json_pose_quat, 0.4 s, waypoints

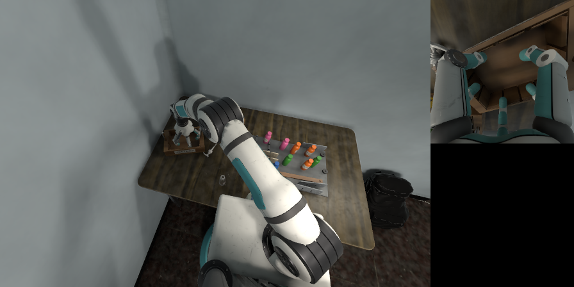R 524 478 57, 1 -1 -100, 85 53 1, 101, tips 0 -56 146, 57 -19 147, 35 48 146, -34 49 147, -54 -17 147. Base. Camera 9 205 923, 51 10 -86, 20 -98 0
{"arm": {"position": [0.524, 0.478, 0.057], "rotation": [0.006, 0.484, 0.875, 0.000], "gripper": 0.101, "thumb": [0.000, -0.056, 0.146], "index": [0.057, -0.019, 0.147], "middle": [0.035, 0.048, 0.146], "ring": [-0.034, 0.049, 0.147], "little": [-0.054, -0.017, 0.147]}, "base": [0.000, 0.000, 0.000]}

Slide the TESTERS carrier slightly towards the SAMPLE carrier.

{"arm": {"position": [0.524, 0.474, 0.056], "rotation": [-0.001, 0.480, 0.877, 0.000], "gripper": 0.113, "thumb": [0.000, -0.068, 0.146], "index": [0.058, -0.019, 0.147], "middle": [0.036, 0.049, 0.146], "ring": [-0.036, 0.055, 0.146], "little": [-0.068, -0.018, 0.145]}}
